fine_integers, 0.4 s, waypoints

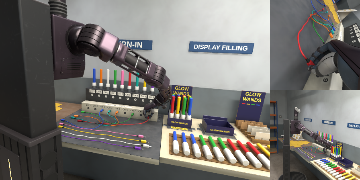R 512 -243 43, 23 8 -97, -34 94 0, 7, tips 13 30 104, 20 50 105, 6 49 105, -8 35 47, -18 35 43. Base. Camera -379 -569 421, 88 43 -20, 45 -89 5
51190,-24321,4276,-4936,28532,635,696,1324,2971,10421,2021,4963,10505,603,4892,10525,-846,3549,4721,-1815,3484,4291,0,0,0

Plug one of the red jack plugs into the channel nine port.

52262,-24045,4431,-4655,28758,483,0,1626,5024,9571,1821,4012,10105,453,3842,10025,-846,3649,4721,-1756,3437,4332,16,-2,-1
